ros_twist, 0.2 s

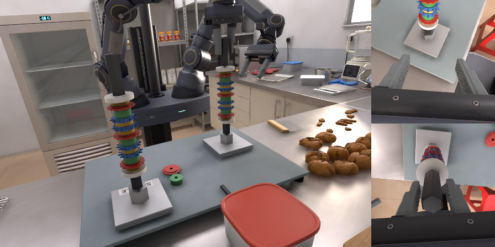R 469 115 1163, 0 0 -100, 17 -98 0, 37. L 395 270 1059, 24 -67 -71, -94 -34 0, 67. Base. Camera 1092 -259 1213, -88 32 -36, 37 92 -8

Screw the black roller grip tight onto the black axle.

right_twist: {linear: {x: -0.001, y: 0.002, z: 0.001}, angular: {x: 0.00, y: 0.00, z: 0.02}}
right_gripper: {position: 0.037}
left_twist: {linear: {x: 0.000, y: 0.000, z: 0.000}, angular: {x: 0.00, y: 0.00, z: 0.00}}
left_gripper: {position: 0.067}
cmd_vel: {linear: {x: 0.000, y: 0.000}, angular: {z: 0.00}}
